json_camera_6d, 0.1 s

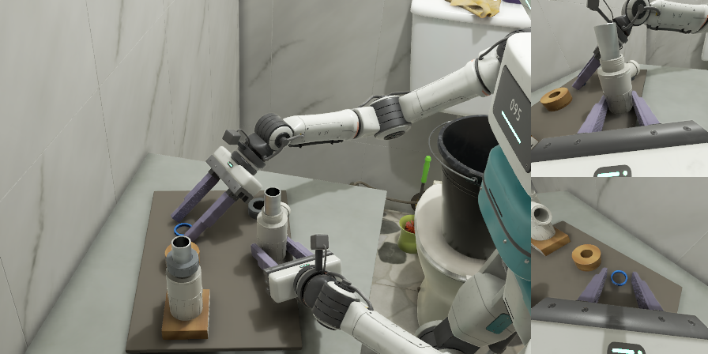R -162 96 1281, -69 72 3, -50 -51 70, 57. L 12 136 1230, -39 -26 89, 92 -22 33, 54. Base. Camera 852, 2 -81 -58
{"right": {"position": [-0.162, 0.096, 1.281], "rotation": [-0.521, -0.470, -0.713, -0.500, -0.509, 0.701], "gripper": 0.057}, "left": {"position": [0.012, 0.136, 1.230], "rotation": [-0.111, -0.940, -0.323, 0.916, -0.222, 0.334], "gripper": 0.054}, "base": [0.000, 0.000, 0.000]}

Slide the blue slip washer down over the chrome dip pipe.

{"right": {"position": [-0.163, 0.096, 1.281], "rotation": [-0.520, -0.470, -0.713, -0.500, -0.510, 0.700], "gripper": 0.030}, "left": {"position": [0.011, 0.136, 1.230], "rotation": [-0.109, -0.940, -0.323, 0.916, -0.222, 0.335], "gripper": 0.044}, "base": [0.000, 0.000, 0.000]}
